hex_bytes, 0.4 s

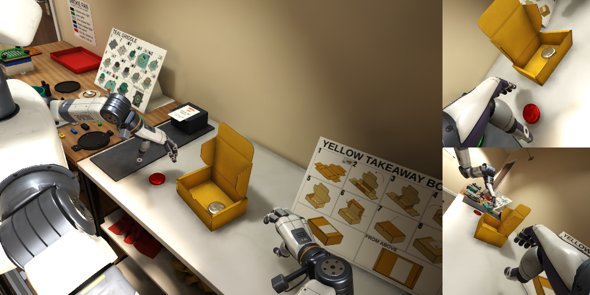R 174 659 539, -20 81 55, -26 -59 76, 60, tips 15 9 124, 21 84 125, 4 84 126, -13 85 122, -28 87 109. L -173 681 848, 0 100 0, -97 0 -26, 96, tips 15 12 123, 21 -105 124, 4 -106 125, -12 -106 122, -27 -101 104. Base. Camera 1575, 4 59 81, 100 -6 0

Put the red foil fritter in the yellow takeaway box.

8008008008008008005F88008008008008008008008008008008008008008008007CF81892D8028057E3000800800800800800800800800800800800800800800800800800800
